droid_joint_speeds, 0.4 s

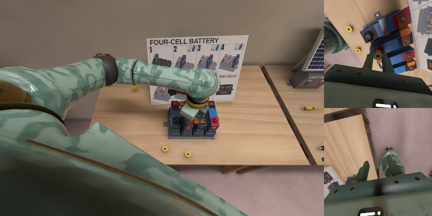R joints 97 70 -108 115 -122 91 -105, 394 -343 228, 1 0 -100, -83 -56 0, 52. L joints 59 25 -78 107 98 -117 -161, 382 76 144, 1 0 -100, 99 -11 1, 23. Torso joints 425. Base. Camera 98 35 647, 45 27 -85, 52 -86 0

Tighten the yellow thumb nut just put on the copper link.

[0.00, 0.00, 0.00, 0.00, 0.00, 0.00, 0.00, 0.53, 0.02, 0.01, -0.02, 0.00, 0.00, 0.02, 0.31, 0.69, 0.000, 0.000, 0.000, 0.000]
